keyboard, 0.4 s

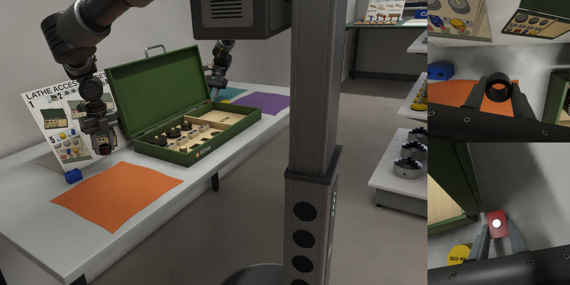R -56 494 1589, -37 82 -43, -76 0 65, 30. L -402 464 1036, 0 100 0, 77 0 63, 41. Base. Camera 530, -3 41 91, 100 7 0

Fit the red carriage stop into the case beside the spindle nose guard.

R> d16 r25 w3 x7 L> d55 r15 s15 e13 x6
